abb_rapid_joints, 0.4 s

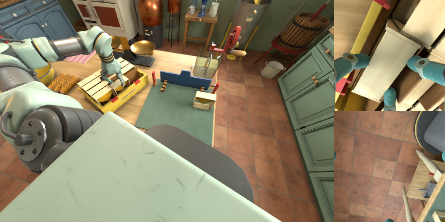R joints 128 87 -94 119 -145 165 52, 290 -459 1138, 0 0 -100, 0 100 0, 142, tips 0 -82 147, 71 41 147, -71 41 147. L joints 118 91 -125 111 -132 102 133, 338 544 928, 2 12 -99, -80 59 6, 55, tips 0 35 146, 33 -19 147, -30 -17 146. Torso joints 383. Base. Head 32 59. Camera 80 37 1401, 43 27 -86, 53 -85 0
T_ROB_R: MoveAbsJ [127.9,87.4,-93.9,119.0,-145.2,164.6,51.7], vmax, fine, tool0;
T_ROB_R: g_MoveTo 142.1;
T_ROB_R: Set_thumb [0.0,-81.9,146.7];
T_ROB_R: Set_index [70.7,40.8,146.7];
T_ROB_R: Set_middle [-70.7,40.8,146.7];
T_ROB_L: MoveAbsJ [117.7,91.4,-125.3,111.2,-132.0,101.6,133.0], vmax, fine, tool0;
T_ROB_L: g_MoveTo 55.1;
T_ROB_L: Set_thumb [0.0,34.6,146.1];
T_ROB_L: Set_index [32.6,-18.8,146.9];
T_ROB_L: Set_middle [-30.1,-16.6,146.5];
Set_torso [382.6];
Set_base [0.0,0.0,0.0];
Set_head [32.3,59.2];

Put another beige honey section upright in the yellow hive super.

T_ROB_R: Set_thumb [0.0,-81.8,146.7];
T_ROB_R: Set_middle [-70.7,40.8,146.8];
T_ROB_L: MoveAbsJ [117.4,91.6,-125.5,111.2,-131.8,100.8,133.5], vmax, fine, tool0;
T_ROB_L: g_MoveTo 59.0;
T_ROB_L: Set_thumb [0.0,37.5,146.2];
T_ROB_L: Set_index [34.9,-20.0,146.8];
T_ROB_L: Set_middle [-32.1,-17.6,146.5];
Set_base [0.0,-0.2,0.0];
Set_head [32.2,59.2];
